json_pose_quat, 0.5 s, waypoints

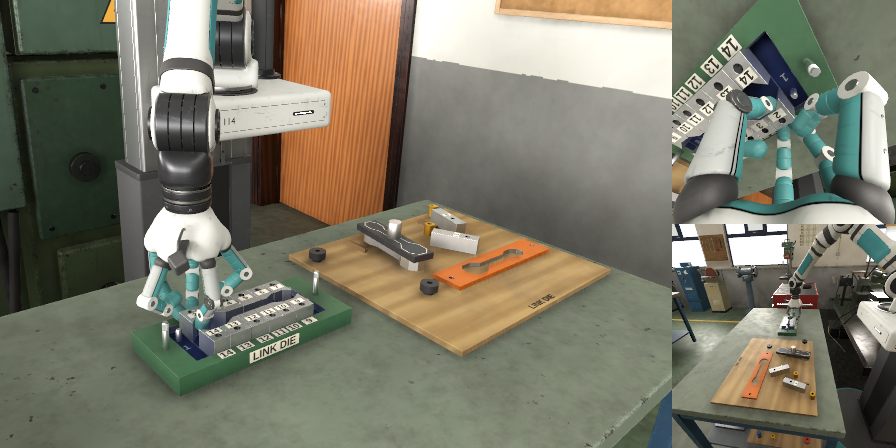R 508 -333 43, -1 0 -100, -100 -1 1, 18, tips 0 -26 147, 26 -8 108, 8 9 148, -7 9 147, -25 -9 108. Base. Camera 1150 -684 457, -68 64 -36, 67 74 6
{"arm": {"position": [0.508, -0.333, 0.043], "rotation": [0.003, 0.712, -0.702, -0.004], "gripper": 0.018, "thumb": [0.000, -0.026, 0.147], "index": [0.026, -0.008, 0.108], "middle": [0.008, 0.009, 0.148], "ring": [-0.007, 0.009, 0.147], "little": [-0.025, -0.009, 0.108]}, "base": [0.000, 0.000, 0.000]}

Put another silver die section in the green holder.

{"arm": {"position": [0.509, -0.333, 0.042], "gripper": 0.039, "thumb": [0.000, -0.039, 0.146], "index": [0.026, -0.008, 0.109], "middle": [0.014, 0.018, 0.147], "ring": [-0.013, 0.018, 0.147]}}
